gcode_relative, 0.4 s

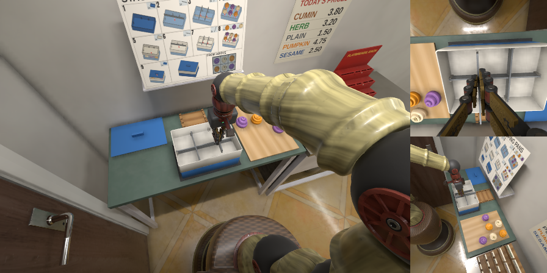R 452 124 176, 8 2 -100, -26 97 0, 3. Base. Camera 47 191 769, 57 -2 -82, -3 -100 0

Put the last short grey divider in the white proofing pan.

G91 G1 X-1.7 Y-0.1 Z-9.9 A0.8 B-2.2 C0.3 S0.0
